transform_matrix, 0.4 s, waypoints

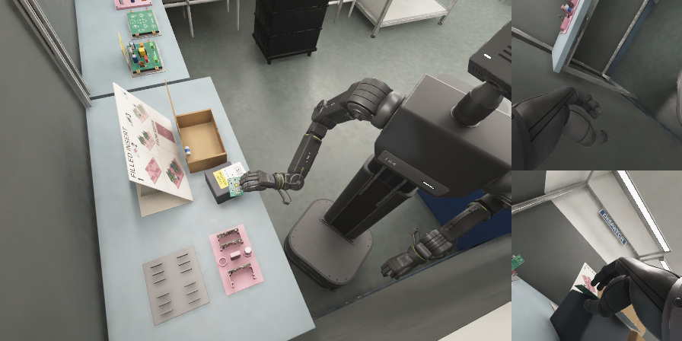R 369 -405 937, 73 -59 -34, 26 -21 94, 24, tips 12 21 104, 18 57 105, 3 58 105, -11 58 102, -23 60 92. L 223 187 818, 11 26 -96, -81 58 7, 28, tips 12 -19 105, 19 -59 105, 6 -60 105, -8 -33 55, -18 -33 50. Base. Camera 728 -132 1839, -43 -28 -86, -63 77 7
right matrix: 0.625 0.263 0.735 0.369 0.780 -0.208 -0.589 -0.405 -0.002 0.942 -0.336 0.937; gripper: 0.024; thumb: 0.012 0.021 0.104; index: 0.018 0.057 0.105; middle: 0.003 0.058 0.105; ring: -0.011 0.058 0.102; little: -0.023 0.060 0.092
left matrix: -0.572 -0.813 0.106 0.223 -0.774 0.578 0.259 0.187 -0.272 0.066 -0.960 0.818; gripper: 0.028; thumb: 0.012 -0.019 0.105; index: 0.019 -0.059 0.105; middle: 0.006 -0.060 0.105; ring: -0.008 -0.033 0.055; little: -0.018 -0.033 0.050
base: 0.000 0.000 0.000

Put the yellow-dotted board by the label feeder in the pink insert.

right matrix: 0.625 0.264 0.735 0.373 0.781 -0.209 -0.589 -0.408 -0.002 0.942 -0.337 0.937; gripper: 0.023; thumb: 0.012 0.022 0.104
left matrix: -0.573 -0.813 0.104 0.223 -0.774 0.578 0.258 0.187 -0.270 0.067 -0.960 0.818; gripper: 0.027
base: 0.000 0.000 0.001
